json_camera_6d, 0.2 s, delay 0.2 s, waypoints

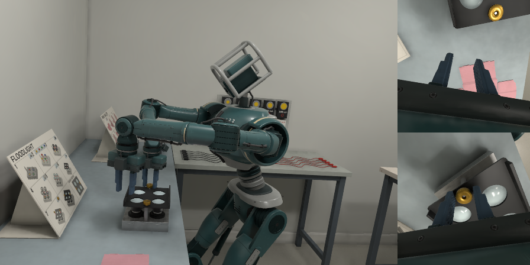R -192 202 1253, -8 98 19, 95 13 -27, 32. L -237 181 1029, -9 97 22, 94 16 -30, 36. Base. Camera 574, 9 -98 -20
{"right": {"position": [-0.192, 0.202, 1.253], "rotation": [0.294, -0.160, 0.942, 0.952, 0.133, -0.274], "gripper": 0.032}, "left": {"position": [-0.237, 0.181, 1.029], "rotation": [0.326, -0.175, 0.929, 0.941, 0.156, -0.301], "gripper": 0.036}, "base": [0.000, 0.000, 0.000]}

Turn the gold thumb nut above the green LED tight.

{"right": {"position": [-0.192, 0.203, 1.252], "rotation": [0.276, -0.165, 0.947, 0.958, 0.130, -0.256], "gripper": 0.022}, "left": {"position": [-0.237, 0.182, 1.030], "rotation": [0.327, -0.175, 0.928, 0.940, 0.156, -0.302], "gripper": 0.036}, "base": [0.000, 0.000, 0.000]}
